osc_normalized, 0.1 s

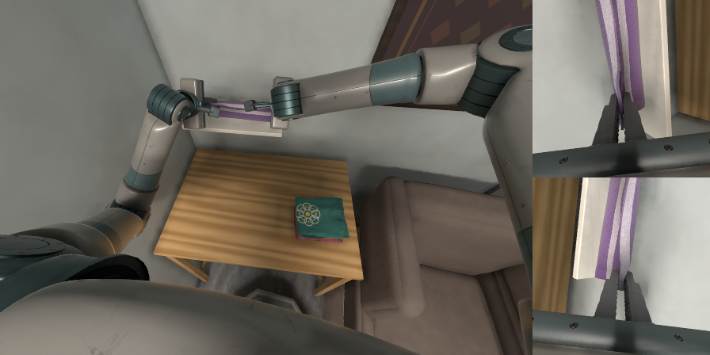R 708 137 449, 74 27 -61, 61 9 78, 11. L 674 349 445, 83 7 -56, -55 -8 -83, 8. Base. Head 14 54. Camera 127 20 869, 56 14 -81, 25 -97 0

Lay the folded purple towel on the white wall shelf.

[0.077, 0.029, -0.004, 0.000, 0.000, 0.000, 0.90, 0.080, 0.028, -0.004, 0.000, 0.000, 0.000, 0.92, 0.000, 0.000, 0.000, 0.000, 0.000]
